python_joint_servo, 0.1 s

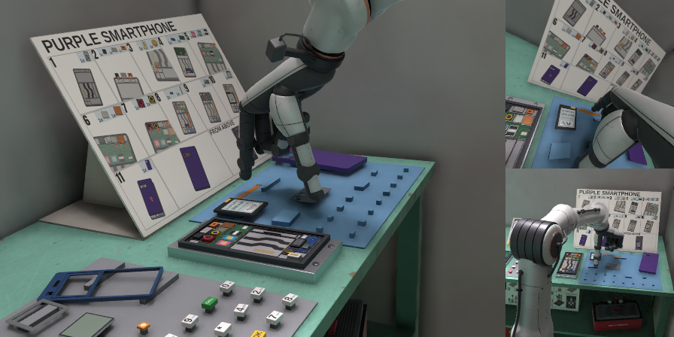R joints 11 10 99 -22 43 6, 674 -119 809, -4 2 -100, 93 -37 -4, 94, tips 21 -12 176, 21 144 178, 9 62 105, -14 57 94, -30 55 85. Torso joints 238. Base. Camera 281 654 1098, 47 -83 -30, -88 -47 -5
arm.servo_j([0.188, 0.169, 1.732, -0.378, 0.755, 0.111])
arm.gripper.move(0.094)
arm.move_thumb(0.021, -0.012, 0.176)
arm.move_index(0.021, 0.144, 0.178)
arm.move_middle(0.009, 0.062, 0.105)
arm.move_ring(-0.014, 0.057, 0.094)
arm.move_little(-0.030, 0.055, 0.085)
torso.move(0.238)
base.move(0.000, 0.000, 0.000)

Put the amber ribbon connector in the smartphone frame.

arm.servo_j([0.191, 0.178, 1.717, -0.375, 0.760, 0.103])
arm.gripper.move(0.088)
arm.move_thumb(0.021, -0.006, 0.176)
arm.move_index(0.021, 0.139, 0.178)
